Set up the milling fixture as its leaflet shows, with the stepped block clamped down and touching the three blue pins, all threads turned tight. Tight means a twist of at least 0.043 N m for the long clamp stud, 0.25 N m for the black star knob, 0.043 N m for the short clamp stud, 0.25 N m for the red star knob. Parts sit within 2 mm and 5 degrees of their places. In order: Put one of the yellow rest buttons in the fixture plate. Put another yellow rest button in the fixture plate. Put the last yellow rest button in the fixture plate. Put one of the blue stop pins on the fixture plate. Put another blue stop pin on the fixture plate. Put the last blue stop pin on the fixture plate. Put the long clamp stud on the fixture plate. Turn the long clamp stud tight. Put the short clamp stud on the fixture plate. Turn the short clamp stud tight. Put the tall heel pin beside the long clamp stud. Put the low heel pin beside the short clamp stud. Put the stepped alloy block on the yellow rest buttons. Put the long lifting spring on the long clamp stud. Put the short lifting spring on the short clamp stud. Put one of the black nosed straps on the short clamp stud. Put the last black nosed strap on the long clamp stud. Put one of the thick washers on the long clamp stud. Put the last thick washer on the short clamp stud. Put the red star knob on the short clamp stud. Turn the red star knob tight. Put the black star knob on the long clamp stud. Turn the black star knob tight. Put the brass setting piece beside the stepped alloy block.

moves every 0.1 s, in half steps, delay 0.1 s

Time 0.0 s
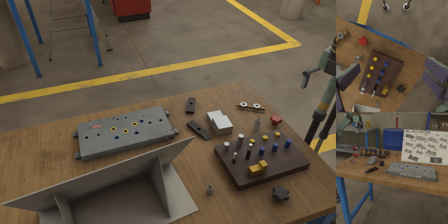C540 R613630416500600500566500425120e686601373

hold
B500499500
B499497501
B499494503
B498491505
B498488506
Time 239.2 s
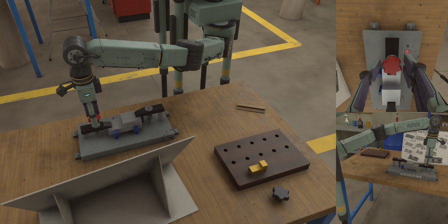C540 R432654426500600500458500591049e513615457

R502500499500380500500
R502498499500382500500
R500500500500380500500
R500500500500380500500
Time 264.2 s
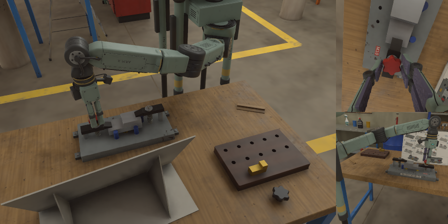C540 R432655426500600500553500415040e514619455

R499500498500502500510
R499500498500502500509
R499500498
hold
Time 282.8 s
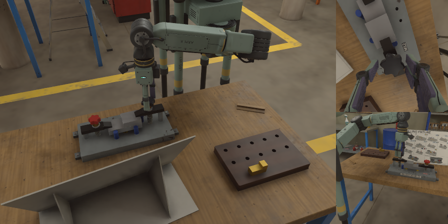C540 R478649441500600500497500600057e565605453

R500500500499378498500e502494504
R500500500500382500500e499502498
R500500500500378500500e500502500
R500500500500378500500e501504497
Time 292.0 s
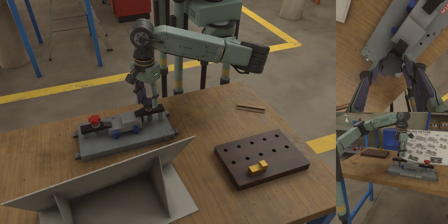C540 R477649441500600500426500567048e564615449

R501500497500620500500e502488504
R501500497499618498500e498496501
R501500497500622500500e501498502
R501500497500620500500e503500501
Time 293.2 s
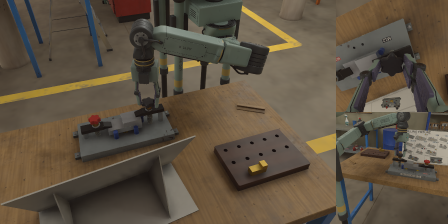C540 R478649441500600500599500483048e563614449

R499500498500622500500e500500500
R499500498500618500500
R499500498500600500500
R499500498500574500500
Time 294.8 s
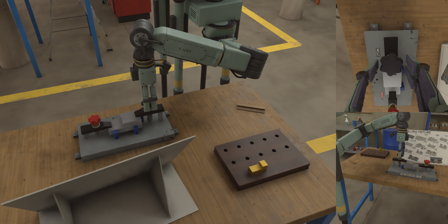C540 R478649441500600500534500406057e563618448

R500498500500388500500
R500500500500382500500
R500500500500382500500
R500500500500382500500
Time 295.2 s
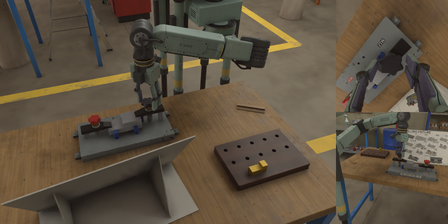C540 R478649441500600500591500458057e564610451

R500500500500380500500e502480510
R500500500498382501500e503488507
R500500500500380500500e502502499
R500498500500378500500e500498500
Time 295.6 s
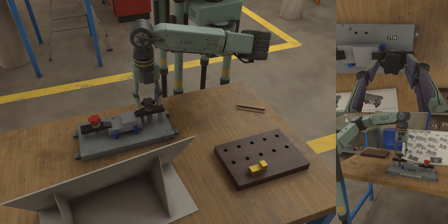C540 R478649441500600500591500541057e565605453

R500500500500378500500e498506496
R500500500500380500500e501498502
R500500500500380500500e502504499
R500500500500380500500e502494504
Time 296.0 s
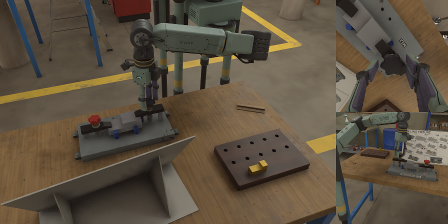C540 R478649441500600500529500596057e565606453

R500500500500380500500e502502499
R500500500500378500500e499504498
R500500500500380500500e499504498
R500500500499382498500e500500500
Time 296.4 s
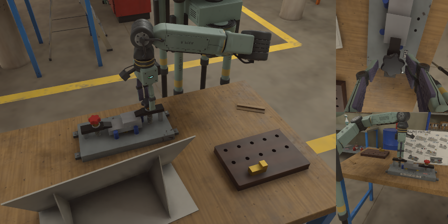C540 R477649441500600500446500584057e565606453

R500500500499380498500e500498500
R500500500500378500500e500498500
R500500500500380500500e503498501
R500500500500378500500e501498502
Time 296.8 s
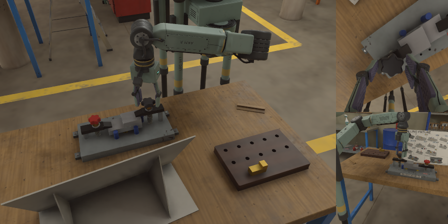C540 R478649441500600500401500514057e565605453

R500500500500384500500e500500500
R500500500500400500500e501498502
R501500502500426500480e498510495
R501500502500458500500
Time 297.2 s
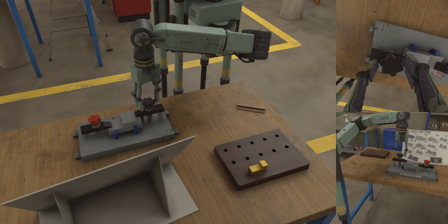C540 R478649441500600500418500443057e565605454

R500500500500484500500e498512495
hold
hold
hold
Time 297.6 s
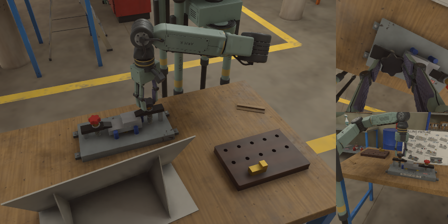C540 R478649441500600500426500433048e565607453

R500500500500506500500
R500500500500534500500
R500500500500566500500
R500500500500596500500
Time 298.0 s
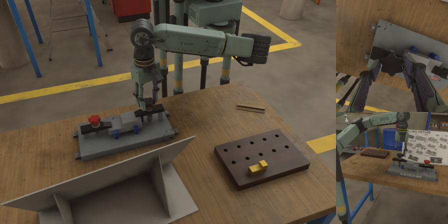C540 R478649441500600500416500445048e565608452

R500500500500610500500
R500500500500618500500
R502500499500618500500e498510495
R502500499500620500500
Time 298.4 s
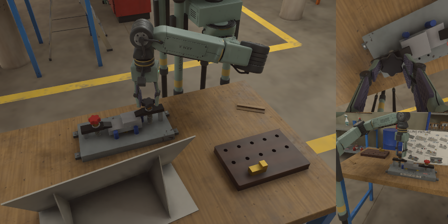C540 R477649441500600500402500520048e564614450

R502500499500622500500e501494502
R502500499500620500500
R502500499500620500500e502492504
R501500497500620500500
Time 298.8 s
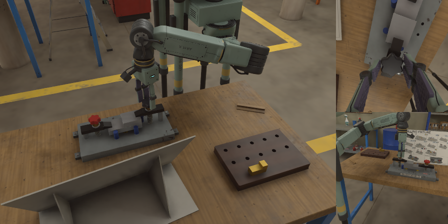C540 R477649441500600500451500587048e564614449

R501500497500620500500e501496502
R501500497500620500500e503498501
R501500497500620500500e503498501
R501500497500618500500e500498500
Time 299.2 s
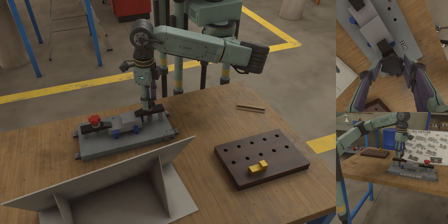C540 R477649441500600500534500594048e564614450

R501500497500618500500
R501500497500620500500e501496502
R501500497500618500500
R501500497500618500500e504490505
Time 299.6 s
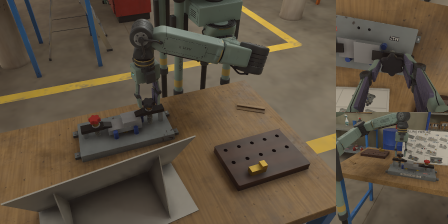C540 R477649441500600500593500536048e563615449

R500500496500620500500
R500500496500622500500e502492504
R500500496500620500500e500498500
R500500496500618500500
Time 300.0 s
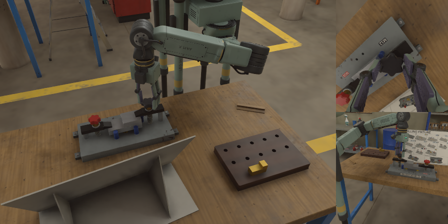C540 R478649441500600500588500453048e564614449

R498500496500616500500e494522492
R499500498500600500500e500502500
R499500498500574500500
R499500498500542500500e503498501
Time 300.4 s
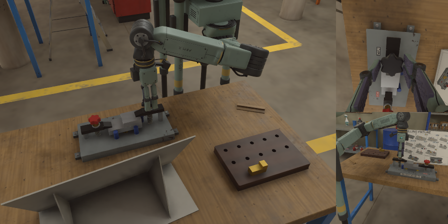C540 R478649441500600500533500405048e563616449

hold
hold
hold
R499500498500498500510
R499500498500498500509
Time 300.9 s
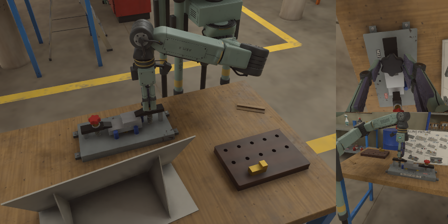C540 R478649441500600500520500402048e563616449

hold
R500500500500500500500
R500500500
hold
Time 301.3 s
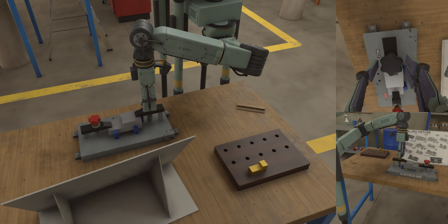C540 R478649441500600500521500402057e563616449

R500500500500482500500
R500500500500450500500
R500498500500418500500
R500498500500396500500
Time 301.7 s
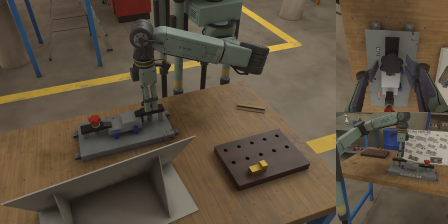C540 R478649441500600500542500409057e563615449

R500500500500384500500
R500500500500380500500e509456520
R500500500500378500500e507468515
R500498500498380501500e503486507
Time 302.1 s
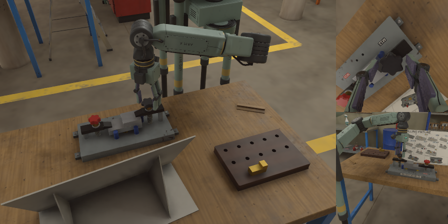C540 R478649441500600500595500469057e565607452

R500500500500380500500e501500502
R500500500500382500500e501498502
R500500500500382500500e498506496
R500500500500378500500e500498500
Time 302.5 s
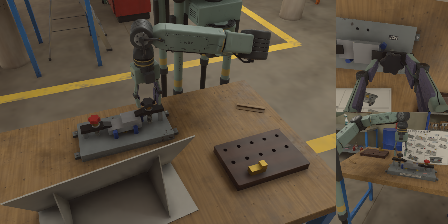C540 R478649441500600500586500551057e565605453

R500500500500380500500e499504498
R500500500500380500500e501496502
R500500500500380500500e499504498
R502500499500380500500e502494504
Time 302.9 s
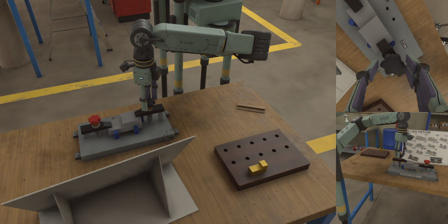C540 R477649441500600500518500598057e565606453

R500500500500378500500e500502500
R500500500500378500500e501496502
R500500500500380500500e498506496
R500500500499382498500e500498500
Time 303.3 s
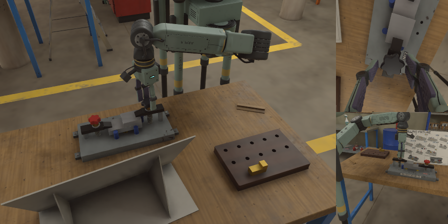C540 R478649441500600500438500578057e565605454

R500500500500380500500e499504498
R500500500500382500500e502494504
R500500500500380500500e500502500
R500498500500380500500e499502498
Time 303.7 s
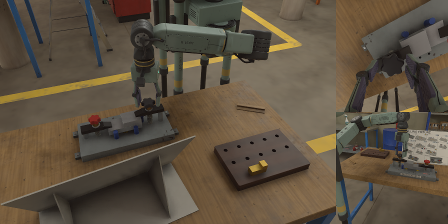C540 R478649441500600500400500504057e566605454

R500500500500392500500e498510495
R500500500500412500500
R500502500500442500480
hold
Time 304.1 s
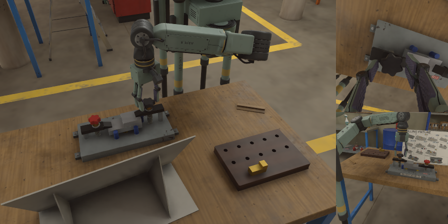C540 R477649441500600500421500438057e565606453

R500500500500494500500
hold
R500500500500500500500
hold
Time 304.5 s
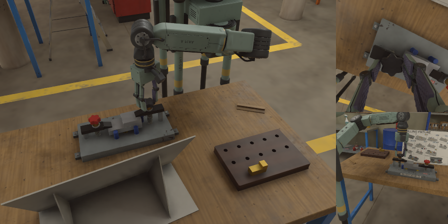C540 R478649441500600500426500433048e566604454

hold
hold
R500500500500518500500
R500500500500550500500
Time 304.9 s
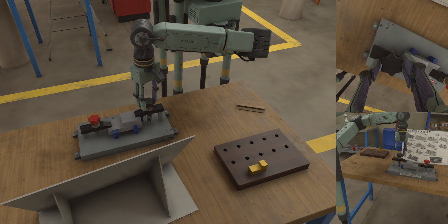C540 R478649441500600500425500434048e566604454

R500500500500582500500e495534483
R500500500500604500500
R500500500500616500500
R500500500500622500500
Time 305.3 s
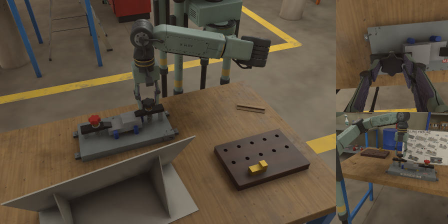C540 R478649441500600500401500488048e565610451

R500500500500622500500e495516494
R502500499500620500500
R502500499500620500500e500500500
R502500499500622500500e498496501
